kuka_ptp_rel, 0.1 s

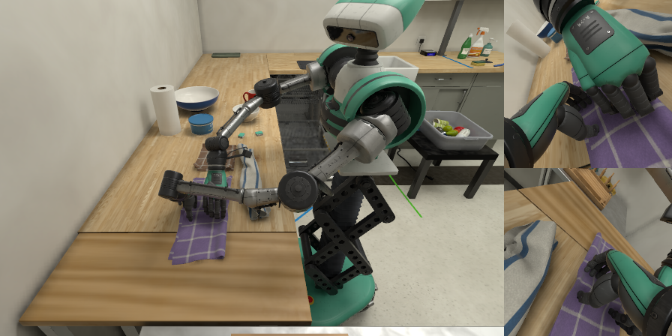R joints 76 -2 -95 58 102 -46 -44, 459 194 926, 5 0 -100, -7 100 0, 41, tips 15 18 125, 21 75 126, 4 73 125, -12 74 121, -28 74 109. L joints 54 30 -42 56 85 -82 -77, 558 202 926, 1 0 -100, -6 100 0, 44, tips 15 -16 125, 21 -74 125, 4 -74 125, -12 -74 121, -28 -74 109. Torso joints 353. Base. Camera 337 856 1557, 2 -82 -57, -100 -2 -1

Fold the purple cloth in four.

R: GRIP(31.3)
R: SET_middle({middle_x 0.0, middle_y -1.2, middle_z 0.0})
R: SET_ring({ring_x 0.0, ring_y -1.3, ring_z 0.0})
L: PTP_REL {A1 -0.02, A2 0.03, A3 0.01, A4 0.06, A5 0.00, A6 0.00, A7 0.02}
L: GRIP(33.5)
L: SET_index({index_x 0.0, index_y 1.1, index_z 0.0})
L: SET_middle({middle_x 0.0, middle_y 1.1, middle_z 0.0})
L: SET_ring({ring_x 0.0, ring_y 1.3, ring_z 0.0})
